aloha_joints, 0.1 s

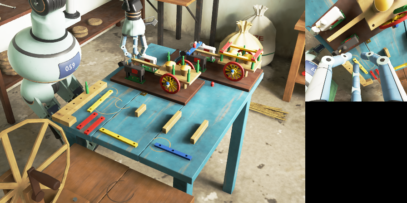R joints 0 12 115 -1 43 64, 402 -4 162, 0 -2 -100, 45 -89 1, 26, tips 0 -21 147, 19 11 147, -18 10 147. Torso joints 224. Base. Camera 1123 -1082 849, -41 70 -58, 86 51 -1
[0.000, 0.207, 2.013, -0.024, 0.748, 1.125, 0.18, 0.000, -0.021, 0.147, 0.019, 0.011, 0.147, -0.018, 0.010, 0.147, 0.224, 0.000, 0.000, 0.000]

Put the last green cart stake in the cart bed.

[0.107, 0.147, 2.113, 0.001, 0.710, 1.145, 0.19, 0.000, -0.021, 0.147, 0.019, 0.011, 0.147, -0.019, 0.010, 0.147, 0.224, 0.000, 0.000, 0.000]
